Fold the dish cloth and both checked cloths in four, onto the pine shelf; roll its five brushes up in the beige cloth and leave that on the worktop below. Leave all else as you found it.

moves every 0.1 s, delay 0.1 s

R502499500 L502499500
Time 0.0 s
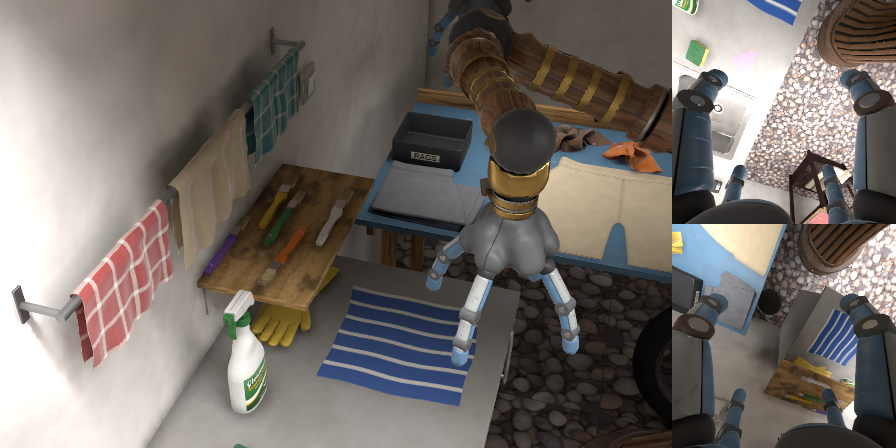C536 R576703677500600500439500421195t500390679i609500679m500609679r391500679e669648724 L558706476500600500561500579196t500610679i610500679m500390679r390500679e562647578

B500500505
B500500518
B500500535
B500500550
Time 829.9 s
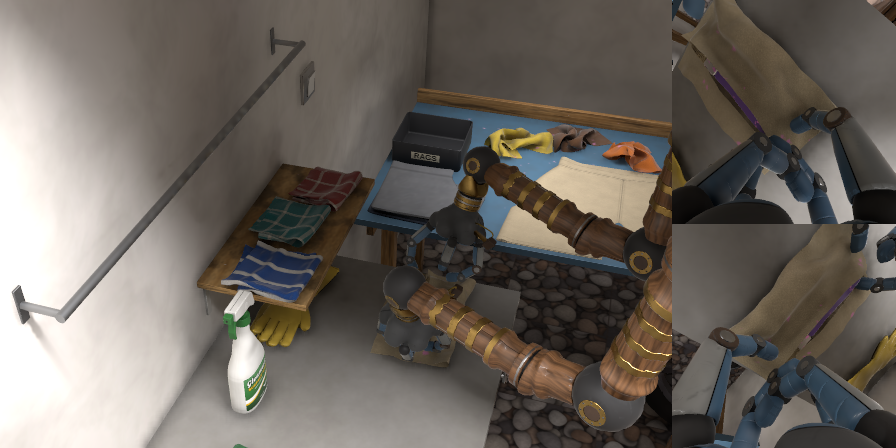C536 R558813625470593477408478532064t500476665i474500609m500560679r516500640e652753567 L541820576514591540595500468045t500525671i473500610m500460684r515500640e607752476

Lt500498498m500509498
Lt500498498m500510498
Lt500498498m500509498
Lt500498498m500509498
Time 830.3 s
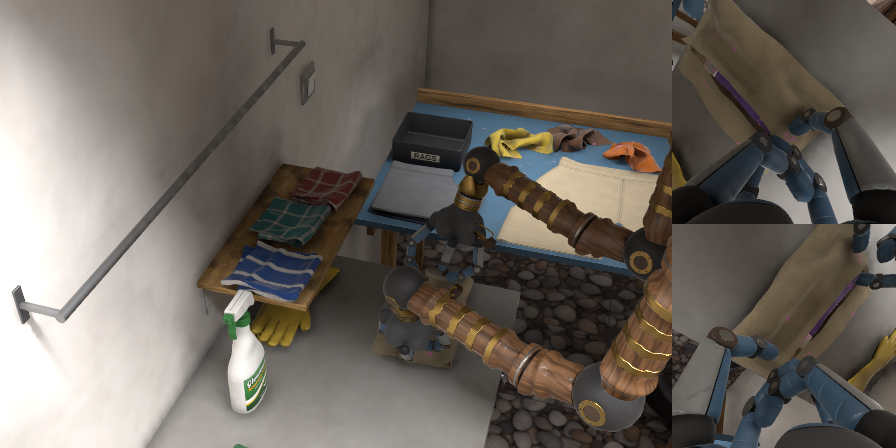C536 R558813625470593477408478532064t500476665i474500609m500560679r516500640e652753567 L541820576514591540595500468032t500523667i473500610m500471682r515500640e607752476

Lt500498497m500509497
Lt500499498m500506498
hold
hold
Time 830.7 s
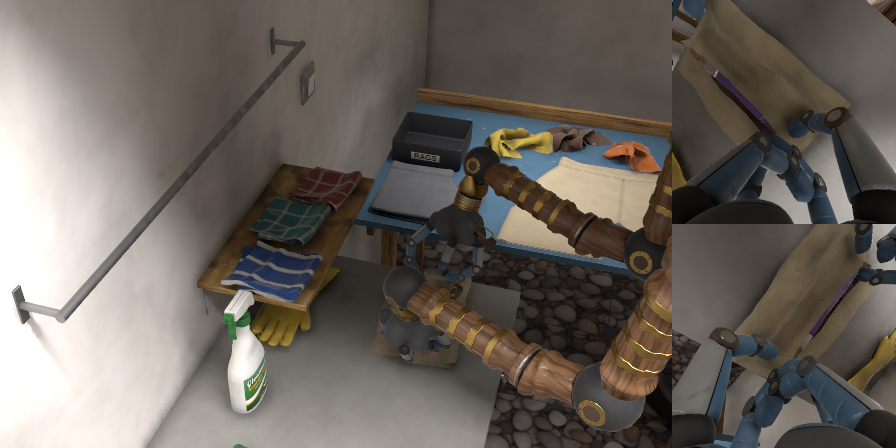C536 R558813625470593477408478532064t500476665i474500609m500560679r516500640e652753567 L541820576514591540595500468020t500520664i473500610m500481680r515500640e607752476

Lm500502499
Lm500503499
Lt500500501m500503499
Lm500503499
hold
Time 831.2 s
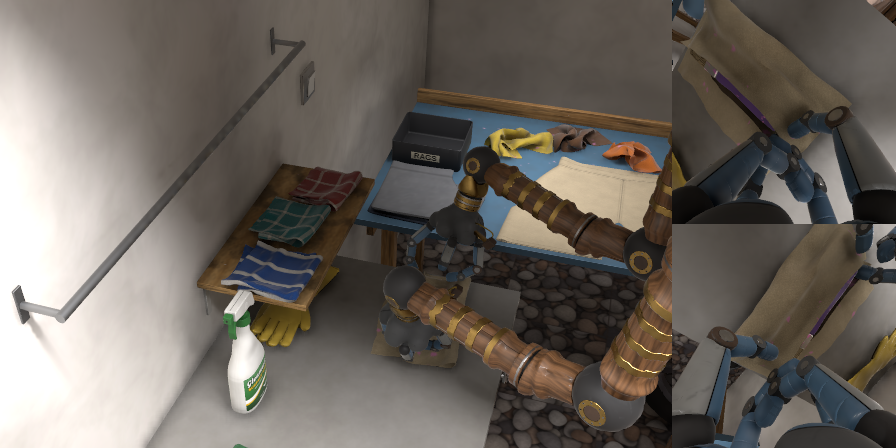C536 R558813625470593477408478532064t500476665i474500609m500560679r516500640e652753567 L541820576514591540595500468018t500521664i473500610m500483679r515500640e607752476

Lt500500501m501500500
Lt500501501m500498500
Lt500511502m500500501
Lt500511502m500501501
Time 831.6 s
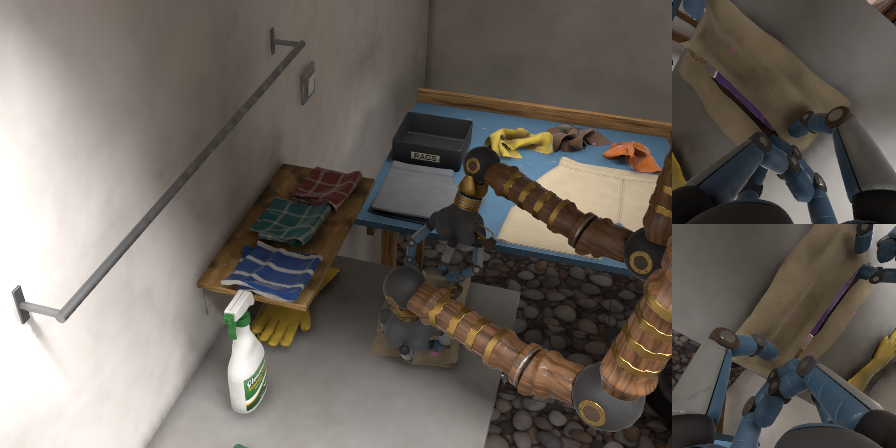C536 R558813625470593477408478532064t500476665i474500609m500560679r516500640e652753567 L541820576514591540595500468017t500521666i473500610m500484678r515500640e607752476

Lt500511502m499503500
Lt500505502m499503500
Lm499503500
Lt500502502
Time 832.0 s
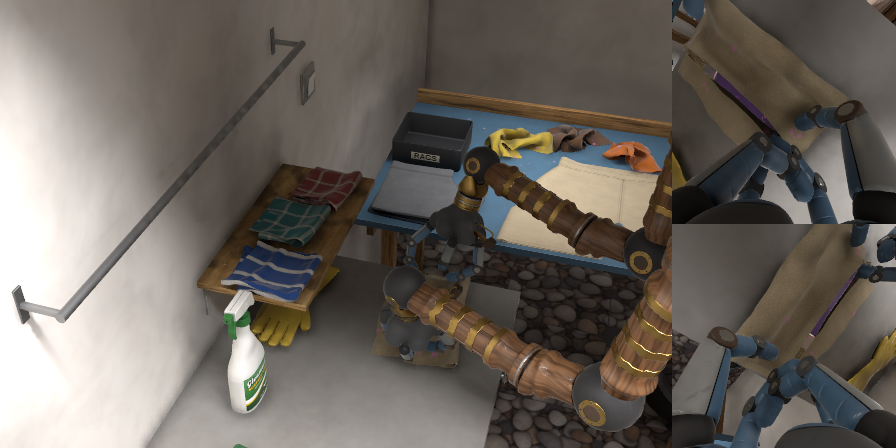C536 R558813625470593477408478532064t500476665i474500609m500560679r516500640e652753567 L541820576514591540595500468027t500533669i473500610m500486679r515500640e607752476

Lm499500500
Lt500502502m500498500
Lt500502502m500494500
Lt500502503m500494501
